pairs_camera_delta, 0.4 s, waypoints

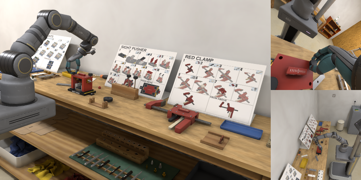R -358 -104 1341, -7 95 29, -89 7 -44, 16, tips 11 25 104, 20 53 105, 4 54 105. Base. Camera 422, 7 -96 -28

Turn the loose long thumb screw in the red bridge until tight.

position x=-1 y=-1 z=-1 rotation rx=-3.6 ry=+50.2 rz=+14.9 grip=-15 thumb thumb_x=+4 thumb_y=+29 thumb_z=-13 index index_x=-2 index_y=-13 index_z=-5 middle middle_x=+0 middle_y=-13 middle_z=-6 | base forward=+0 left=+0 turn_left=+0.0
